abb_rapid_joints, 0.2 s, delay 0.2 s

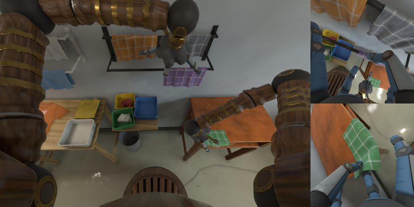R joints 41 85 -143 132 41 -92 13, 429 -334 48, 22 -52 -83, -2 85 -53, 0, tips 0 -10 181, 116 0 177, 0 8 183, -116 0 177. L joints 19 106 -83 119 -102 94 81, 612 -71 488, 50 0 -86, 82 -33 47, 44, tips 0 32 179, 144 0 159, 0 -32 179, -146 0 157. Torso joints 407. Base. Head 0 55. Camera 110 -1 861, 58 0 -82, 0 -100 0
T_ROB_R: MoveAbsJ [41.4,84.8,-143.3,131.5,41.0,-91.5,13.1], vmax, fine, tool0;
T_ROB_R: g_MoveTo 0.0;
T_ROB_R: Set_thumb [0.0,-10.1,181.4];
T_ROB_R: Set_index [116.1,0.0,176.8];
T_ROB_R: Set_middle [0.3,8.5,183.1];
T_ROB_R: Set_ring [-115.9,0.0,176.7];
T_ROB_L: MoveAbsJ [19.1,106.3,-83.0,118.6,-102.3,93.7,80.6], vmax, fine, tool0;
T_ROB_L: g_MoveTo 43.9;
T_ROB_L: Set_thumb [0.0,31.6,178.9];
T_ROB_L: Set_index [144.0,0.0,159.4];
T_ROB_L: Set_middle [-0.2,-31.9,179.2];
T_ROB_L: Set_ring [-146.1,0.0,157.5];
Set_torso [406.8];
Set_base [0.0,0.0,0.0];
Set_head [-0.1,54.5];

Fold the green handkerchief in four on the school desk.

T_ROB_R: MoveAbsJ [58.9,87.9,-139.7,136.4,35.3,-81.1,1.2], vmax, fine, tool0;
T_ROB_R: Set_thumb [0.0,4.1,173.8];
T_ROB_R: Set_index [116.6,0.0,176.5];
T_ROB_R: Set_middle [0.2,-12.8,172.3];
T_ROB_R: Set_ring [-115.8,0.0,176.4];
T_ROB_L: MoveAbsJ [19.2,106.4,-83.0,118.6,-102.2,93.8,80.6], vmax, fine, tool0;
T_ROB_L: g_MoveTo 44.0;
T_ROB_L: Set_thumb [0.0,31.8,179.3];
T_ROB_L: Set_index [146.5,0.0,157.0];
T_ROB_L: Set_middle [-0.2,-32.0,179.2];
T_ROB_L: Set_ring [-146.4,0.0,157.6];
Set_torso [405.8];
